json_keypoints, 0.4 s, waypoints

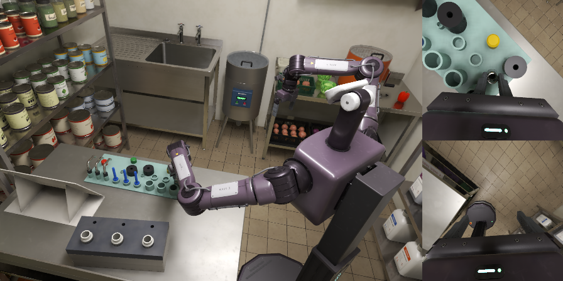R 484 -242 354, 0 0 -100, 0 -100 0, 110. L 609 312 61, 34 -4 -94, -10 -100 0, 24. Base. Camera -270 779 1109, 62 -47 -63, -57 -82 6
{"right": {"points": [484.0, -241.8, 474.1, 483.8, -176.9, 354.0, 483.8, -306.9, 354.1]}, "left": {"points": [568.4, 316.1, 173.9, 606.8, 289.7, 61.1, 611.2, 333.6, 61.0]}, "base": [0.0, 0.0, 0.000]}

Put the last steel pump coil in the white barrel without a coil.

{"right": {"points": [483.8, -241.6, 474.1, 483.6, -176.8, 354.0, 483.6, -306.8, 354.2]}, "left": {"points": [562.1, 325.4, 222.9, 601.0, 301.9, 110.2, 604.5, 340.8, 110.0]}}
